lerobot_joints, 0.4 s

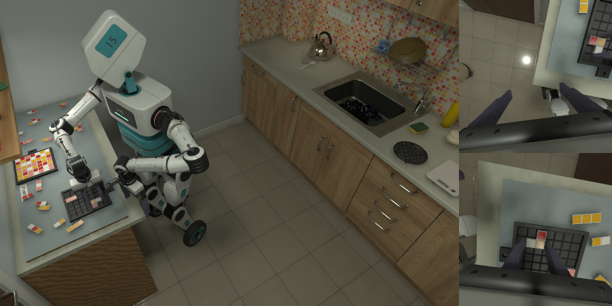R joints 72 3 -80 82 70 -96 6, 432 50 40, 0 0 -100, 95 -32 0, 48. L joints 119 66 -123 130 95 -78 61, 340 270 106, 0 0 -100, 0 -100 0, 128. Torso joints 393. Base. Camera 705 1091 1256, -55 -43 -72, -63 78 1
{"right_j1.pos": 71.6, "right_j2.pos": 2.8, "right_j3.pos": -79.8, "right_j4.pos": 82.4, "right_j5.pos": 70.3, "right_j6.pos": -96.4, "right_j7.pos": 5.7, "right_grip.pos": 37, "left_j1.pos": 119.1, "left_j2.pos": 65.6, "left_j3.pos": -123.4, "left_j4.pos": 130.5, "left_j5.pos": 94.8, "left_j6.pos": -77.5, "left_j7.pos": 60.9, "left_grip.pos": 100, "t1.pos": 393.0, "forward.pos": 0.0, "left.pos": 0.0, "turn_left.pos": 0.0}

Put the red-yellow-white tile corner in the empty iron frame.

{"right_j1.pos": 71.7, "right_j2.pos": 2.8, "right_j3.pos": -79.7, "right_j4.pos": 82.6, "right_j5.pos": 70.4, "right_j6.pos": -96.6, "right_j7.pos": 5.8, "right_grip.pos": 49, "left_j1.pos": 119.1, "left_j2.pos": 65.5, "left_j3.pos": -123.4, "left_j4.pos": 130.5, "left_j5.pos": 94.8, "left_j6.pos": -77.5, "left_j7.pos": 60.9, "left_grip.pos": 100, "t1.pos": 393.0, "forward.pos": -0.2, "left.pos": 0.0, "turn_left.pos": 0.0}
